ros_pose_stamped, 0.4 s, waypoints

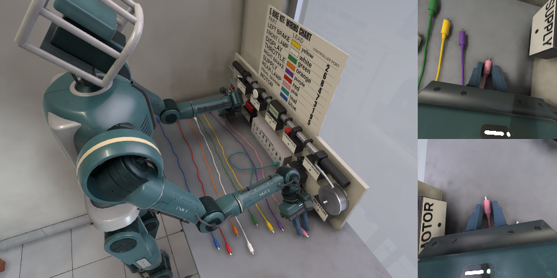R 558 -335 16, 12 -57 -82, -98 -22 1, 23. L 560 346 16, 3 58 -82, 100 -4 0, 24. Base. Camera 87 -647 908, 26 67 -70, 93 -36 0
right_pose: {position: {x: 0.5580, y: -0.3355, z: 0.0156}, orientation: {x: 0.744, y: -0.595, z: 0.234, w: 0.192}}
right_gripper: {position: 0.0234}
left_pose: {position: {x: 0.5604, y: 0.3456, z: 0.0156}, orientation: {x: -0.688, y: -0.659, z: -0.219, w: 0.210}}
left_gripper: {position: 0.0236}
base: {forward: 0.0000, left: 0.0000, turn_left: 0.000}

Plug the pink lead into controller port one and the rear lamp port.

right_pose: {position: {x: 0.5578, y: -0.3354, z: 0.0132}, orientation: {x: 0.746, y: -0.596, z: 0.229, w: 0.190}}
right_gripper: {position: 0.0004}
left_pose: {position: {x: 0.5595, y: 0.3459, z: 0.0135}, orientation: {x: -0.695, y: -0.651, z: -0.220, w: 0.212}}
left_gripper: {position: 0.0018}
